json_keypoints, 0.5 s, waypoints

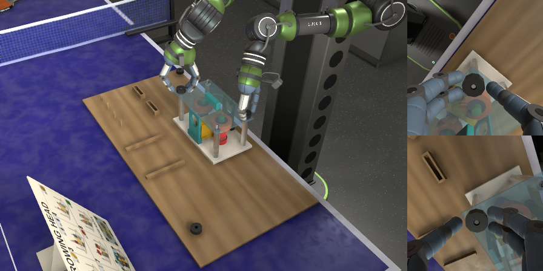R 415 3 146, 0 0 -100, -92 39 0, 32, tips 0 -25 146, 12 24 146, -12 24 147. L 317 204 146, 0 0 -100, 82 57 0, 29, tips 0 23 144, 12 -23 146, -12 -22 146. Base. Camera 948 938 901, -42 -62 -66, -84 54 2
{"right": {"points": [415.0, 2.5, 266.0, 439.2, -7.2, 146.0, 391.2, 13.3, 146.0], "thumb": [0.0, -25.2, 145.7], "index": [11.5, 23.9, 146.4], "middle": [-11.5, 24.3, 147.2]}, "left": {"points": [316.7, 203.4, 266.2, 336.6, 217.5, 146.2, 296.7, 189.6, 146.2], "thumb": [0.0, 23.1, 144.5], "index": [11.5, -23.0, 146.4], "middle": [-11.5, -22.4, 145.8]}, "base": [0.0, 0.0, 0.000]}

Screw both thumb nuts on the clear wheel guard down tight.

{"right": {"points": [415.1, 2.7, 265.5, 441.5, -2.9, 145.5, 388.4, 9.0, 145.6], "thumb": [0.0, -26.4, 145.7], "index": [11.5, 24.6, 146.4], "middle": [-11.5, 25.6, 146.2]}, "left": {"points": [316.4, 203.2, 265.2, 335.7, 222.2, 145.1, 296.9, 184.1, 145.2], "thumb": [0.0, 26.2, 145.5], "index": [11.5, -25.3, 146.4], "middle": [-11.5, -24.6, 146.8]}}
